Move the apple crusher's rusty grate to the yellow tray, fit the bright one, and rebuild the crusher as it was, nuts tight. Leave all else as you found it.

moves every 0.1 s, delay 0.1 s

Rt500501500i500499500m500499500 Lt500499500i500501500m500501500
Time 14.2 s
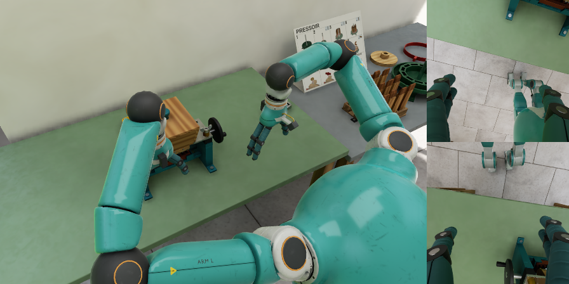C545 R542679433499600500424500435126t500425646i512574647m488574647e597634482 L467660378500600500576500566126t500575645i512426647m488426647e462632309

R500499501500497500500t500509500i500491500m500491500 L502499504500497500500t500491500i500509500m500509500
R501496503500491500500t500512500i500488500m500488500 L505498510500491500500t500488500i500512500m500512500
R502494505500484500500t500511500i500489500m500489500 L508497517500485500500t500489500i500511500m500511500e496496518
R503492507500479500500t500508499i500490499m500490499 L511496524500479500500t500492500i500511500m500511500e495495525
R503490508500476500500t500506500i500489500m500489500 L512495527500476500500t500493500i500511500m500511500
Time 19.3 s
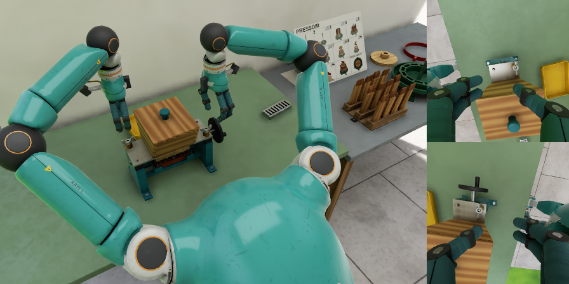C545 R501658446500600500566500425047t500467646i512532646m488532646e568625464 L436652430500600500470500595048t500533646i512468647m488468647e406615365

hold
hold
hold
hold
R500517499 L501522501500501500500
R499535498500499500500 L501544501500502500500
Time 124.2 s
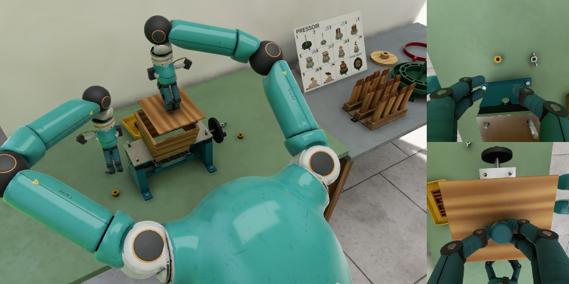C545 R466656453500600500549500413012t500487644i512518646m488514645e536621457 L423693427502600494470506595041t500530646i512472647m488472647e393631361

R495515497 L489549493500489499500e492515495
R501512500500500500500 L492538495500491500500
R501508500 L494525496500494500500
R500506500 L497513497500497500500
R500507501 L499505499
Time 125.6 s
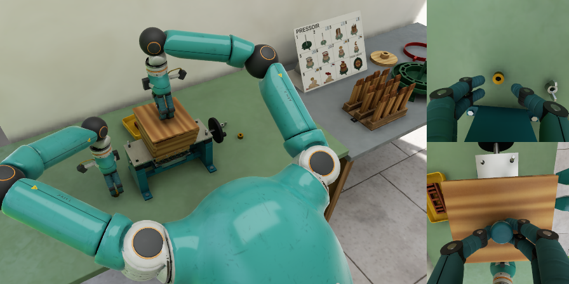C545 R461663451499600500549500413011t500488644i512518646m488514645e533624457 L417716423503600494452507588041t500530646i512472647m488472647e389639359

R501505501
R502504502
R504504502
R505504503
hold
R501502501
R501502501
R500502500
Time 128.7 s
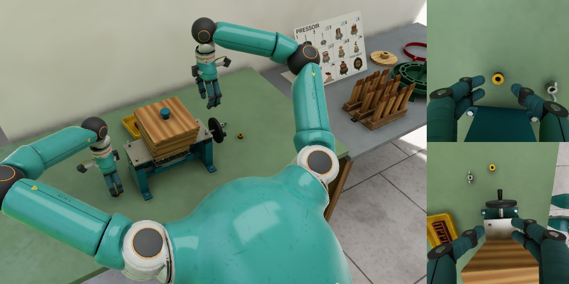C545 R497668474502600497549496413041t500470646i512529647m488529646e565629467 L417716423503600494452507588041t500530646i512472647m488472647e389639359

R537527524499499499500e534515502
R537528523
R532533520499500499500
R527539517
R520545513
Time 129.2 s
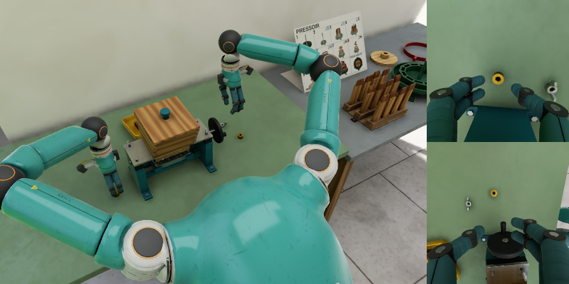C545 R516685486503600494549494413041t500470646i512529647m488529646e583638468 L417716423503600494452507588041t500530646i512472647m488472647e389639359

R514548509e514515500
R511550507e509514501
R511548506500500500500e509515501
R509538505e506512501
R506525504
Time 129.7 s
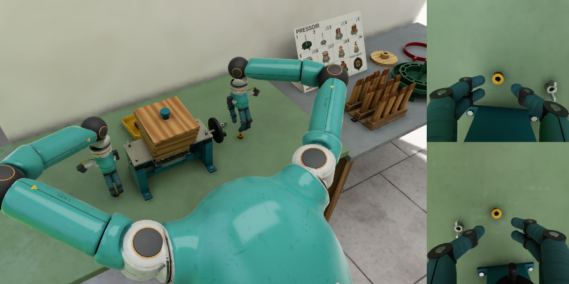C545 R523712490503600494549493413041t500470646i512529647m488529646e591647469 L417716423503600494452507588041t500530646i512472647m488472647e389638359

R503513502500500500500
hold
hold
hold
hold
R500510500t500505500i500495500m500496500 L499511500t500496500i500504500m500504500
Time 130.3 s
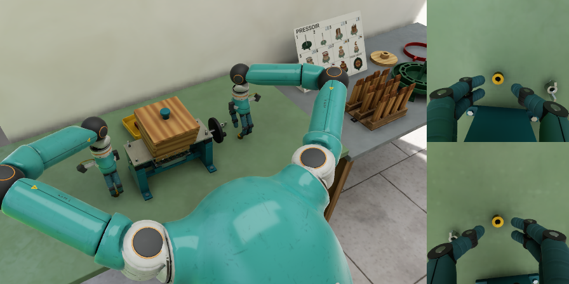C545 R525716491503600494549493413041t500470646i512529647m488529646e592650469 L417717423503600494452507588041t500530646i512472647m488472647e389639359

R500520500m500495500 L498520500t500495500i500505500m500505500
R500519500t500506500i500494500m500495500 L498518500t500495500i500505500m500505500
R500511500t500505500i500494500m500495500 L499512500t500495500i500505500m500505500
R501505500t500505500i500494500m500495500 L500506499t500495500i500505500m500505500
Rt500505500i500494500m500495500 Lt500495500i500505500m500505500
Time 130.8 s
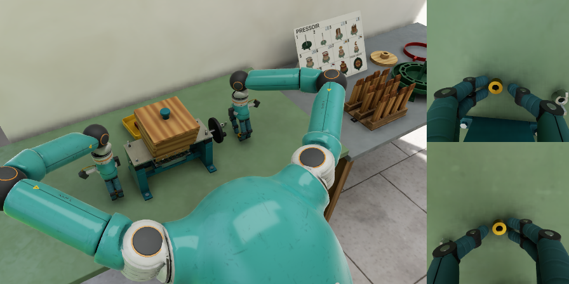C545 R525723491503600494549493413028t500477646i512521647m488523646e591652470 L416724423503600494452507588029t500523645i512478647m488478647e389642361

Rt500505500i500494500m500495500 Lt500495500i500505500m500505500
Rt500505500i500494500m500495500 Lt500495500i500505500m500505500
Rt500505500i500494500m500495500 Lt500495500i500505500m500505500
Rt500501500i500499500m500495500 Lt500495500i500505500m500505500
Rm500495500 Lt500500499i500501500m500505500
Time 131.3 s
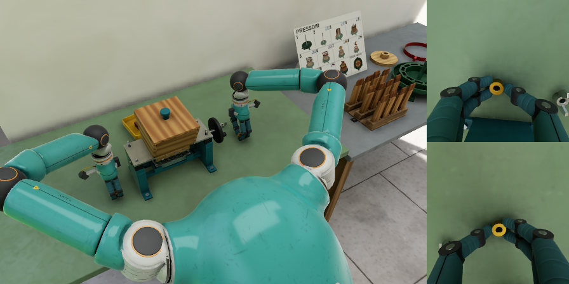C545 R525724492503600494549493413015t500483646i512515647m488516647e591652470 L416724423503600494452507588016t500517646i512484647m488484647e389642360

Rt500503499i500497499m500499500 Lt500497499i500503499m500502499
Rt500507498i500494498m500498499 Lt500493497i500505498m500504498
Rt500509497i500493498m500498498 Lt500490496i500507497m500505497
Rt500507497m500497498
Ri500493498m500496499 Lt500491497m500506498
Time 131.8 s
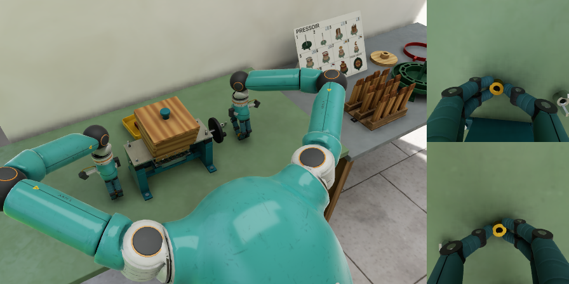C545 R525724492503600494549493413012t500485646i512514647m488514646e591652470 L416724423503600494452507588013t500516645i512486646m488486646e389642360

Rt500506498
Rm500495499
Ri500492497
Rt500508497
R500497500 L500497500
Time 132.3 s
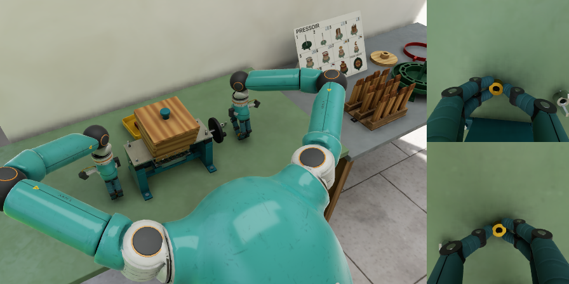C545 R525724492503600494549493413012t500485646i512513647m488514646e591652470 L416724423503600494452507588012t500515645i512486646m488486646e389642361

R500493500 L500493500
R500488500m500496498 L500488500
R500483500 L500483500
R499476500 L500476501
R499470500t500509497 L500470501e504486496
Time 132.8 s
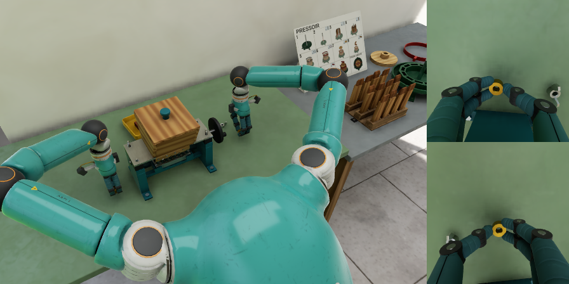C545 R525717491503600494549493413011t500485646i512513647m488513646e592651469 L416718423503600494452507588012t500515645i512486646m488486646e389640359

R497464497 L503464505
R493458493i500492497m500495498e496483497 L507458510
R490457490e492482498 L509457513
R488457488e489484499 L510457516
R485459485e487486500 L512458518
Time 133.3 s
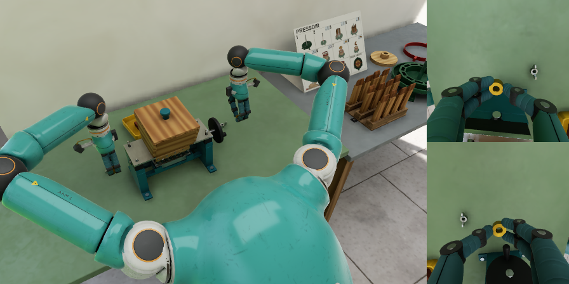C545 R521696488503600494549493413011t500485646i512513647m488513646e590644468 L420696428504600494452507588012t500515645i512486646m488486646e392632360

R482463481e484485500 L513461519
R477474476 L516468524
R471484470 L519478528500499501500
R469490468 L518491526
R469493467 L513501519
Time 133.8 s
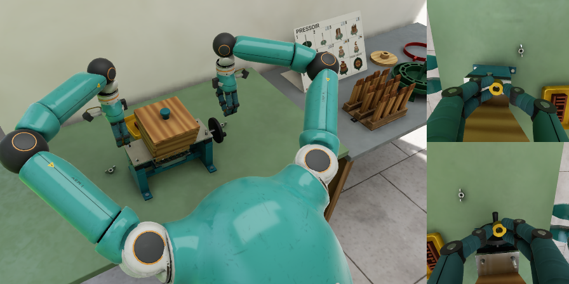C545 R509681475503600494549493413011t500485646i512513647m488513646e581637468 L428679440503600494452507587012t500515645i512486646m488486646e401625372

R468495466e471490500 L506503510
R469497468e471490499
R476500474e477494499
R484502482 L500501499
R492502491
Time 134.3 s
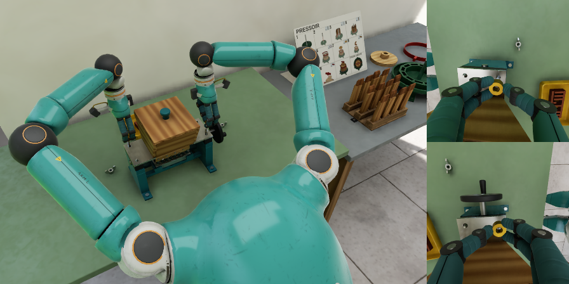C545 R494679458504600494549493413011t500485646i512513647m488513646e566632468 L431680444503600494452507587012t500515645i512486646m488486646e404625377

hold
hold
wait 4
Lt500493497m500507497
hold
hold
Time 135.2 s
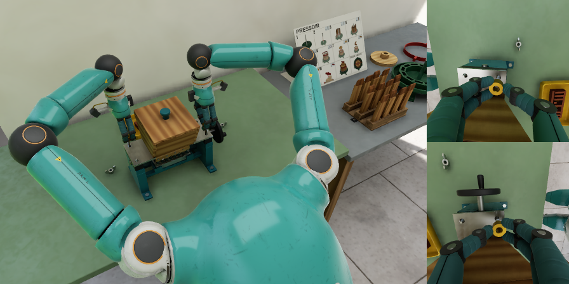C545 R492680457504600494549493413011t500485646i512513647m488513646e564632468 L431680444503600494452507587012t500515645i512486646m488486646e404625377

R500503500 L500503500
R501505500 L500506500
R501506500 L499506500
R500505500 L499505500
R500506500 L500506500
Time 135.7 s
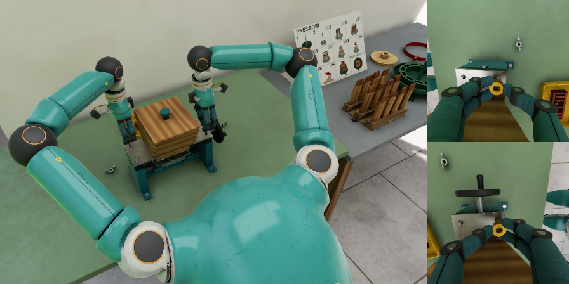C545 R493681457504600494549493413011t500485646i512513647m488513646e564633469 L431682444503600494452507587012t500515645i512486646m488486646e404626377

R500506500 L500506500
R500504500 L500504500
hold
hold
hold
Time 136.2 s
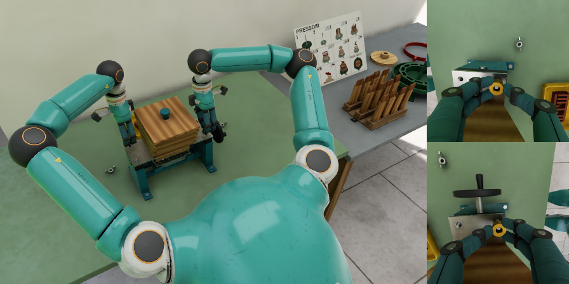C545 R493684457504600494549493413011t500485646i512513647m488513646e564634469 L431684444503600494452507587012t500515645i512486646m488486646e403627377

R500500500
R500501500 L501501500
R500502500 L501502500
R500504500 L500504500
R500505500 L500505500
R500505500 L500505500
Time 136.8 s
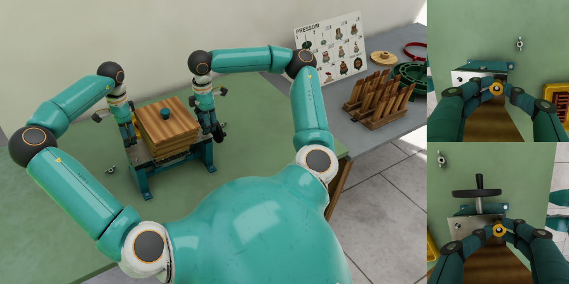C545 R493685457504600494550493413011t500485646i512513647m488513646e564634469 L431686444503600494452507587012t500515645i512486646m488486646e403627377

R500504500 L500504500
R500505500 L500504500
R500505500 L500505500
R500505500 L500505500
R500503499 L500503500
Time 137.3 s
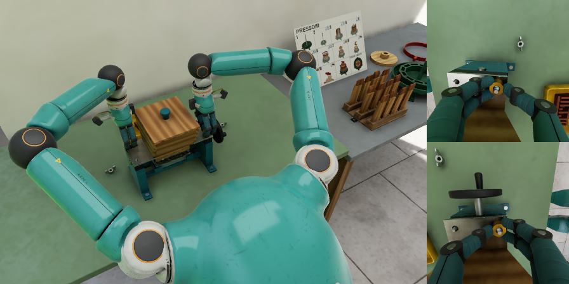C545 R493687457504600494549493413011t500485646i512513647m488513646e564636470 L431688444503600494452507587012t500515645i512486646m488486646e403628377

R500502499
hold
R500500500 L500500500
hold
hold
